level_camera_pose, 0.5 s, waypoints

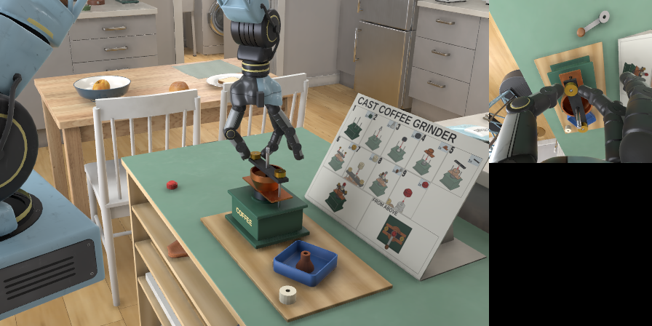R 26 476 1192, 1 100 0, 99 0 16, 23, tips 0 -23 176, 30 95 176, 0 23 178, -30 95 177. Camera 1445, 0 39 92, 100 0 0
R507619548501600500599500516023t500500500i500500500m500500500r500500500

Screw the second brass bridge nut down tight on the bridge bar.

R506619548500600500536500593024i500530481m500498500r500530480
